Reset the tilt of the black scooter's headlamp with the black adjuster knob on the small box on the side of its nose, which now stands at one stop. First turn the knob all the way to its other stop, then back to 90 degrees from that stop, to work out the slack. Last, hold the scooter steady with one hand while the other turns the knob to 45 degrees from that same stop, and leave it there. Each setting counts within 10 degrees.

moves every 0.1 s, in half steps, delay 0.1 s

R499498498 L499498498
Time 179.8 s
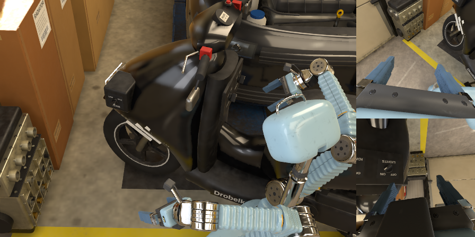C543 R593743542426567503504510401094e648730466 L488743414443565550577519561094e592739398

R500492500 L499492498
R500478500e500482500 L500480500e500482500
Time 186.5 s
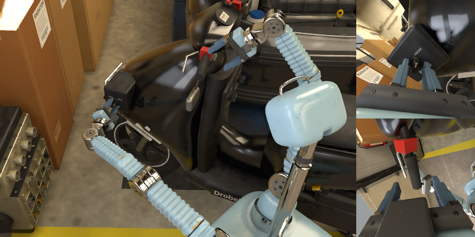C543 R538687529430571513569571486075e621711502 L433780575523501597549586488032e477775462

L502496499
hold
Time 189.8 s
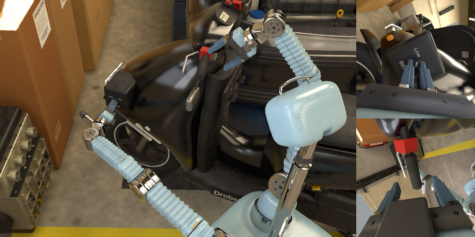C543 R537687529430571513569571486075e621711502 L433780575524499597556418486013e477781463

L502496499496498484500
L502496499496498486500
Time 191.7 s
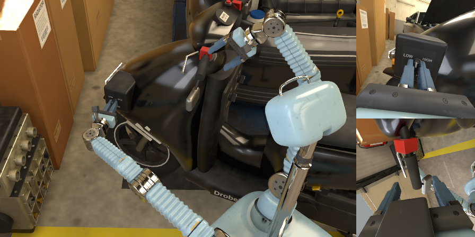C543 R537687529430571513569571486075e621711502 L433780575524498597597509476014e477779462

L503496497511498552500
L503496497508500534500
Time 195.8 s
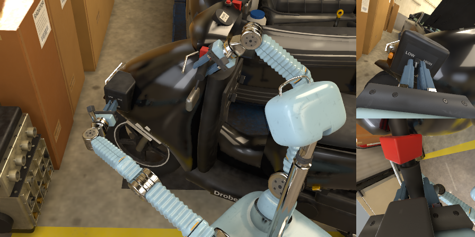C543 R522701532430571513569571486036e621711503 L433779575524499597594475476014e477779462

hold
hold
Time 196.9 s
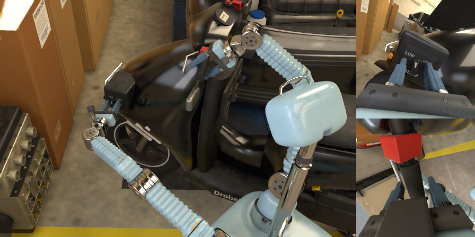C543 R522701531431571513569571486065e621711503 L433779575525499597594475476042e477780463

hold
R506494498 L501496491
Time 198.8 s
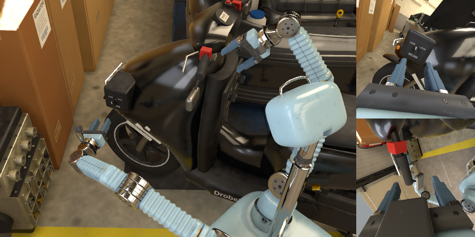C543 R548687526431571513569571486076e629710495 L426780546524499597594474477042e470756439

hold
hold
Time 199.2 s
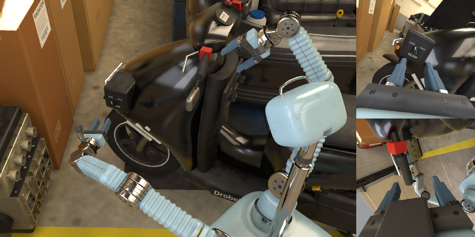C543 R548687526431571513569571486076e629710494 L426780546524499597594474477042e470755439

hold
hold
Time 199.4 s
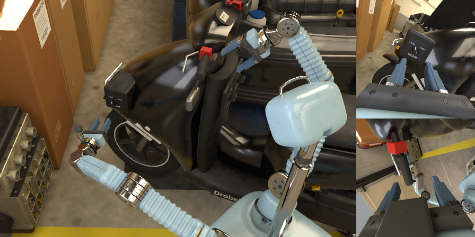C543 R548687526431571513569571486076e629710494 L426780546524499597594474477042e470755439

hold
hold
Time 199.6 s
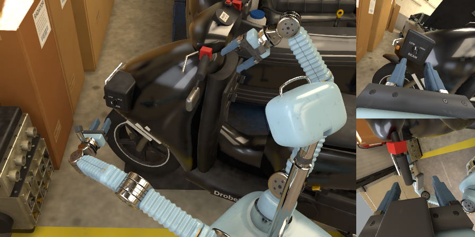C543 R548687526431571513569571486076e629710494 L426780546524499597594474477042e470755439

hold
hold
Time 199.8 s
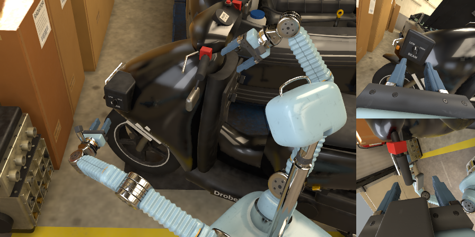C543 R548687526431571513569571486076e629710494 L426780546524499597594474477042e470755439

done
